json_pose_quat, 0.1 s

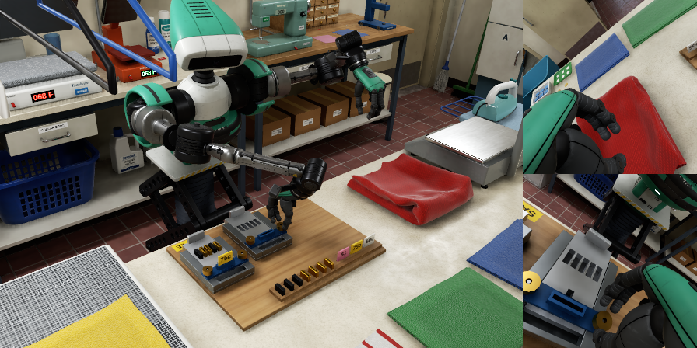R 540 -108 72, 0 -1 -100, -99 16 0, 27, tips 15 26 124, 24 68 125, 6 68 125, -10 40 66, -21 39 60. L 482 304 264, 1 0 -100, -100 0 -1, 24, tips 15 -28 124, 24 -66 125, 7 -66 125, -10 -40 66, -22 -39 60. Base. Camera 1347 -924 870, -64 59 -49, 67 74 2
{"right": {"position": [0.540, -0.108, 0.072], "rotation": [0.005, 0.649, -0.761, 0.003], "gripper": 0.027, "thumb": [0.015, 0.026, 0.124], "index": [0.024, 0.068, 0.125], "middle": [0.006, 0.068, 0.125], "ring": [-0.010, 0.040, 0.066], "little": [-0.021, 0.039, 0.060]}, "left": {"position": [0.482, 0.304, 0.264], "rotation": [0.004, -0.707, 0.707, -0.003], "gripper": 0.024, "thumb": [0.015, -0.028, 0.124], "index": [0.024, -0.066, 0.125], "middle": [0.007, -0.066, 0.125], "ring": [-0.010, -0.040, 0.066], "little": [-0.022, -0.039, 0.060]}, "base": [0.000, 0.000, 0.000]}

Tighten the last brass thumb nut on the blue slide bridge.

{"right": {"position": [0.542, -0.108, 0.066], "gripper": 0.018, "thumb": [0.015, 0.031, 0.124], "index": [0.024, 0.064, 0.125], "middle": [0.006, 0.064, 0.125], "ring": [-0.010, 0.041, 0.065]}, "left": {"thumb": [0.015, -0.027, 0.124], "index": [0.024, -0.067, 0.125], "little": [-0.021, -0.039, 0.060]}}
